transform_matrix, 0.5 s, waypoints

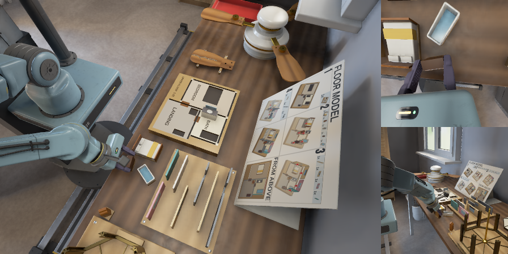R 426 -148 38, 52 12 -85, 23 -97 0, 44. Base. Camera 694 -287 688, -18 47 -87, 93 36 0
matrix: 0.826 0.228 0.515 0.426 0.191 -0.974 0.125 -0.148 0.530 -0.004 -0.848 0.038; gripper: 0.044
base: 0.000 0.000 0.000

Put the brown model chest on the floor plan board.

matrix: 0.826 0.229 0.515 0.426 0.192 -0.973 0.125 -0.148 0.530 -0.004 -0.848 0.049; gripper: 0.032
